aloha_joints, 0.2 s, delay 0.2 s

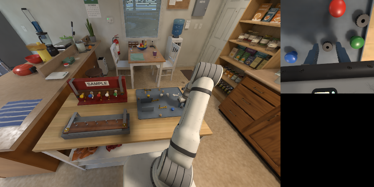R joints 34 46 95 0 39 -34, 535 -325 30, 0 0 -100, -1 -100 0, 41. Torso joints 554. Base. Camera 7 140 731, 73 -9 -68, -12 -99 0
[0.600, 0.796, 1.660, 0.002, 0.689, -0.588, 0.37, 0.554, 0.000, 0.000, 0.000]

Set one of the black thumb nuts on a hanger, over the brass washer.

[0.600, 0.809, 1.658, 0.002, 0.676, -0.588, 0.37, 0.554, 0.000, 0.000, 0.000]
